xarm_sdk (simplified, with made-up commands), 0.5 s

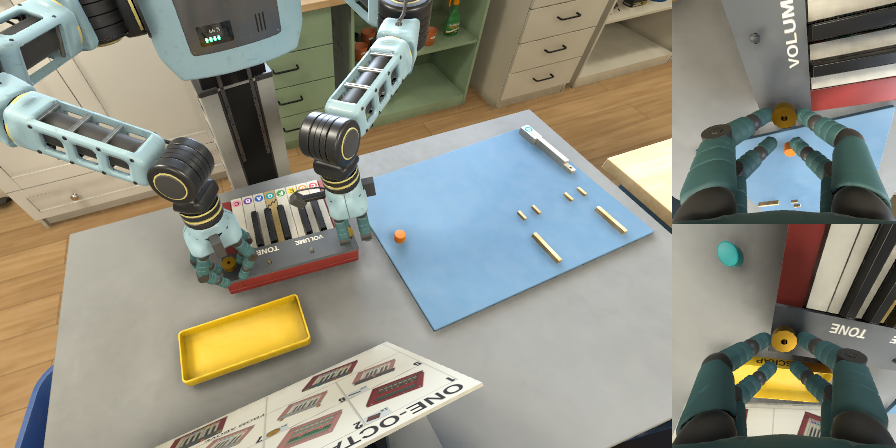R 520 -187 68, 11 0 -99, -2 100 0, 25, tips 18 -21 131, 19 21 132, -19 14 131, -19 -16 131. L 548 46 69, 6 15 -99, -93 36 0, 23, tips 19 20 131, 19 -19 131, -19 -16 131, -19 15 131. Base. Camera 922 -153 630, -57 24 -79, 45 89 -5
right.set_servo_cartesian([520.0, -186.5, 67.5, -179.9, 6.3, -178.6])
right.set_gripper_position(192)
right.move_thumb(18.3, -20.7, 131.1)
right.move_index(18.6, 20.7, 131.6)
right.move_middle(-18.6, 14.3, 131.1)
right.move_ring(-18.6, -16.2, 130.7)
left.set_servo_cartesian([548.0, 45.9, 68.5, -179.8, 9.2, -111.1])
left.set_gripper_position(174)
left.move_thumb(18.5, 19.8, 131.5)
left.move_index(18.6, -19.3, 131.0)
left.move_middle(-18.6, -15.5, 131.5)
left.move_ring(-18.6, 14.7, 131.1)
base.move(0.0, 0.0, 0.0)

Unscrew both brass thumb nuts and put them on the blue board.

right.set_servo_cartesian([510.5, -171.3, 67.8, -180.2, 6.6, -118.1])
right.set_gripper_position(27)
right.move_thumb(18.3, -1.6, 124.1)
right.move_index(18.6, -8.1, 119.1)
right.move_middle(-18.6, -10.0, 118.6)
right.move_ring(-18.6, 7.3, 119.4)
left.set_servo_cartesian([529.8, 42.9, 68.5, -179.9, 9.2, -49.5])
left.set_gripper_position(25)
left.move_thumb(18.6, -0.2, 123.3)
left.move_index(18.6, 9.6, 117.8)
left.move_middle(-18.6, 7.6, 119.1)
left.move_ring(-18.6, -9.4, 118.8)
